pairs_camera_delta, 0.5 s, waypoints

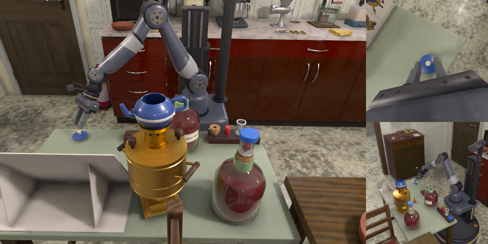R -448 7 1061, -42 90 11, -72 -40 56, 34. Base. Camera 672, 1 -83 -56

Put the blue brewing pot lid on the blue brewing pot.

position x=-4 y=+28 z=+11 | base forward=+0 left=+0 turn_left=+0.0
